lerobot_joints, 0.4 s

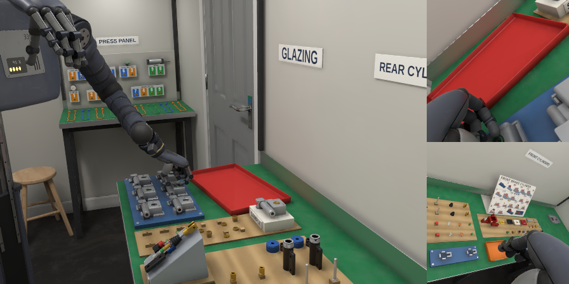R joints 98 59 -66 126 78 -97 63, 460 -217 511, 0 0 -100, 100 0 0, 96, tips 15 -12 123, 21 106 124, 4 106 125, -13 107 122, -28 104 102. L joints -22 47 -23 116 -9 -70 90, 338 363 35, 1 1 -100, -74 -67 -2, 2, tips 17 -33 106, 18 -57 108, 6 -44 72, -10 -40 64, -21 -39 58. Torso joints 875. Base. Camera 1046 -774 566, -43 86 -27, 90 44 -3
{"right_j1.pos": 98.2, "right_j2.pos": 59.0, "right_j3.pos": -66.2, "right_j4.pos": 126.1, "right_j5.pos": 77.6, "right_j6.pos": -97.3, "right_j7.pos": 63.3, "right_grip.pos": 100, "right_thumb_x.pos": 14.9, "right_thumb_y.pos": -12.0, "right_thumb_z.pos": 123.1, "right_index_x.pos": 21.1, "right_index_y.pos": 105.6, "right_index_z.pos": 124.2, "right_middle_x.pos": 3.9, "right_middle_y.pos": 106.3, "right_middle_z.pos": 125.3, "right_ring_x.pos": -12.5, "right_ring_y.pos": 106.7, "right_ring_z.pos": 121.6, "right_little_x.pos": -28.1, "right_little_y.pos": 104.4, "right_little_z.pos": 102.2, "left_j1.pos": -21.8, "left_j2.pos": 47.2, "left_j3.pos": -22.6, "left_j4.pos": 115.6, "left_j5.pos": -9.5, "left_j6.pos": -69.8, "left_j7.pos": 89.8, "left_grip.pos": 2, "left_thumb_x.pos": 17.4, "left_thumb_y.pos": -33.2, "left_thumb_z.pos": 106.0, "left_index_x.pos": 18.5, "left_index_y.pos": -56.8, "left_index_z.pos": 107.9, "left_middle_x.pos": 6.1, "left_middle_y.pos": -43.5, "left_middle_z.pos": 72.3, "left_ring_x.pos": -10.3, "left_ring_y.pos": -40.4, "left_ring_z.pos": 64.1, "left_little_x.pos": -21.3, "left_little_y.pos": -39.0, "left_little_z.pos": 58.4, "t1.pos": 875.3, "forward.pos": 0.0, "left.pos": 0.0, "turn_left.pos": 0.0}

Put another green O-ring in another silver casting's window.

{"right_j1.pos": 98.2, "right_j2.pos": 59.1, "right_j3.pos": -66.2, "right_j4.pos": 126.1, "right_j5.pos": 77.6, "right_j6.pos": -97.3, "right_j7.pos": 63.3, "right_grip.pos": 100, "right_thumb_x.pos": 14.9, "right_thumb_y.pos": -12.0, "right_thumb_z.pos": 123.1, "right_index_x.pos": 21.1, "right_index_y.pos": 105.6, "right_index_z.pos": 124.2, "right_middle_x.pos": 3.9, "right_middle_y.pos": 106.3, "right_middle_z.pos": 125.3, "right_ring_x.pos": -12.6, "right_ring_y.pos": 106.7, "right_ring_z.pos": 121.6, "right_little_x.pos": -28.2, "right_little_y.pos": 104.3, "right_little_z.pos": 102.2, "left_j1.pos": -22.5, "left_j2.pos": 47.7, "left_j3.pos": -22.0, "left_j4.pos": 116.8, "left_j5.pos": -9.3, "left_j6.pos": -70.0, "left_j7.pos": 90.0, "left_grip.pos": 15, "left_thumb_x.pos": 16.4, "left_thumb_y.pos": -24.4, "left_thumb_z.pos": 106.1, "left_index_x.pos": 16.6, "left_index_y.pos": -68.2, "left_index_z.pos": 107.8, "left_middle_x.pos": 6.0, "left_middle_y.pos": -43.8, "left_middle_z.pos": 71.8, "left_ring_x.pos": -10.3, "left_ring_y.pos": -40.4, "left_ring_z.pos": 65.0, "left_little_x.pos": -20.8, "left_little_y.pos": -38.9, "left_little_z.pos": 58.5, "t1.pos": 875.2, "forward.pos": 0.0, "left.pos": 0.0, "turn_left.pos": 0.0}
